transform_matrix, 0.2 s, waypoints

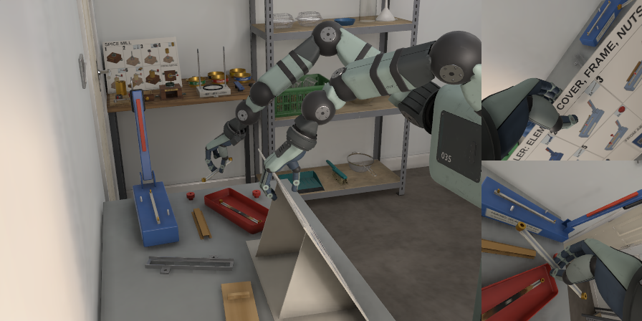R 545 -506 140, 0 0 -100, 74 -67 0, 8, tips 12 29 105, 20 50 105, 5 50 106, -8 36 47. L 512 -91 246, -15 -1 -99, -96 23 14, 36, tips 13 -15 104, 18 -64 105, 4 -63 105, -11 -63 102. Base. Camera 928 917 755, -28 -88 -37, -95 32 -4
right matrix: 0.675 0.738 -0.002 0.545 0.738 -0.675 -0.003 -0.506 -0.004 0.001 -1.000 0.140; gripper: 0.008; thumb: 0.012 0.029 0.105; index: 0.020 0.050 0.105; middle: 0.005 0.050 0.106; ring: -0.008 0.036 0.047
left matrix: -0.223 -0.963 -0.150 0.512 -0.974 0.227 -0.012 -0.091 0.046 0.144 -0.989 0.246; gripper: 0.036; thumb: 0.013 -0.015 0.104; index: 0.018 -0.064 0.105; middle: 0.004 -0.063 0.105; ring: -0.011 -0.063 0.102
base: 0.000 0.000 0.000

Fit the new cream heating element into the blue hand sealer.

right matrix: 0.675 0.738 -0.002 0.545 0.738 -0.675 -0.003 -0.506 -0.003 0.001 -1.000 0.140; gripper: 0.000; thumb: 0.013 0.039 0.102; index: 0.019 0.045 0.104; middle: 0.005 0.046 0.103
left gripper: 0.040; thumb: 0.013 -0.013 0.104; index: 0.017 -0.065 0.105; middle: 0.004 -0.066 0.105; ring: -0.011 -0.066 0.102
